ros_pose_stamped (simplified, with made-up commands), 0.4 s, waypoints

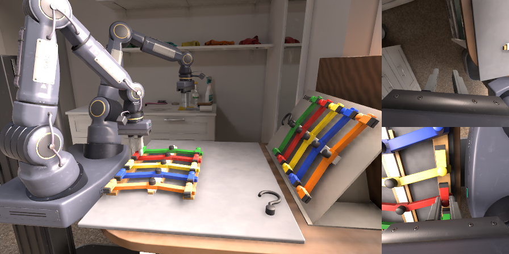R 248 43 874, 0 1 -100, -100 0 0, 17. L 380 430 984, 0 0 -100, -34 -94 0, 30. Base. Camera 544 -708 1190, -12 95 -27, 99 12 -2
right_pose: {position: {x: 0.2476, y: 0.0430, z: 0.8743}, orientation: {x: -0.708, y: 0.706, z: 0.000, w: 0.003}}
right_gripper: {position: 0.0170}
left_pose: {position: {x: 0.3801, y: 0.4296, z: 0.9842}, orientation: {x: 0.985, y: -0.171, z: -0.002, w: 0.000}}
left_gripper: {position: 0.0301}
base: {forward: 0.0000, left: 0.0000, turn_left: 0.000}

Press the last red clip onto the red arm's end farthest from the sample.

right_pose: {position: {x: 0.2483, y: 0.0422, z: 0.8648}, orientation: {x: -0.708, y: 0.706, z: 0.001, w: 0.003}}
right_gripper: {position: 0.0000}
left_pose: {position: {x: 0.3801, y: 0.4294, z: 0.9844}, orientation: {x: 0.985, y: -0.171, z: -0.002, w: 0.000}}
base: {forward: 0.0001, left: 0.0000, turn_left: 0.000}
